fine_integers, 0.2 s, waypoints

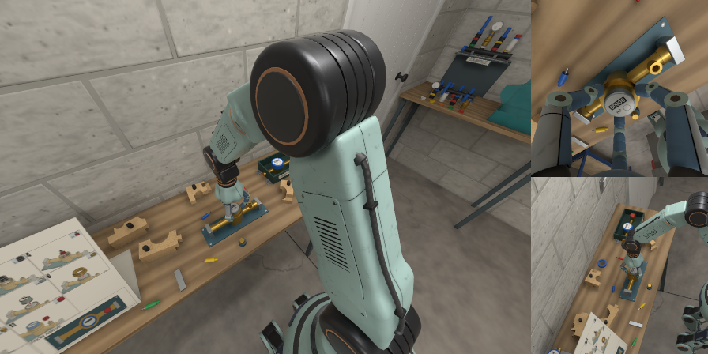R 420 33 81, 0 0 -100, -94 -35 0, 50, tips 0 -33 146, 28 16 146, -29 16 146. Base. Camera 39 164 655, 56 -40 -73, -58 -81 0
41999,3276,8071,-25801,17909,-67,4971,0,-3272,14617,2842,1608,14614,-2881,1647,14611,0,0,0

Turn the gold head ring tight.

41924,3329,8069,-25308,18595,-134,3470,0,-1717,14082,657,681,13809,-873,482,13811,11,2,0
